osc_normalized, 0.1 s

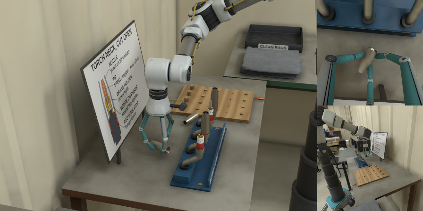R 564 -115 48, 0 0 -100, 81 58 0, 31, tips 0 -25 200, 16 10 199, -19 11 198. Base. Camera 831 1052 869, -20 -86 -48, -97 24 -2

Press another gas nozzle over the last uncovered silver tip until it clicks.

[-0.019, -0.058, -0.007, 0.000, 0.000, -0.273, 0.82, 0.000, 0.000, 0.000, 0.000, 0.000, 0.000, 0.000, 0.000, 0.000, 0.000, 0.000, 0.000]
